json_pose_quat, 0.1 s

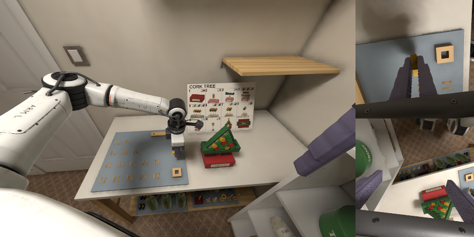R 310 -200 384, 0 0 -100, 0 100 0, 128. L 451 144 71, 0 0 -100, -91 -42 -1, 12. Base. Head 20 41. Camera 149 29 569, 71 26 -66, 35 -94 0
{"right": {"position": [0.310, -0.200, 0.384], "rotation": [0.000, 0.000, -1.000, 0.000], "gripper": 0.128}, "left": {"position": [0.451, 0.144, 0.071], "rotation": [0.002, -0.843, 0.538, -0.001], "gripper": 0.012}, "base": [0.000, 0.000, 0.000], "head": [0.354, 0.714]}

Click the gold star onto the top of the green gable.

{"left": {"position": [0.452, 0.141, 0.115], "rotation": [-0.001, -0.843, 0.538, 0.001], "gripper": 0.000}}
